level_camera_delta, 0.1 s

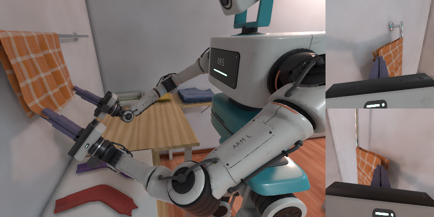R -389 196 704, -71 -65 -26, -66 75 -8, 2. L -359 195 458, -75 -66 8, 66 -74 9, 2. Base. Camera 1322, -2 40 92, 100 6 0

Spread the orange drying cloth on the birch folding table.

R522494504502500490498 L523491502502500490498 B500500500
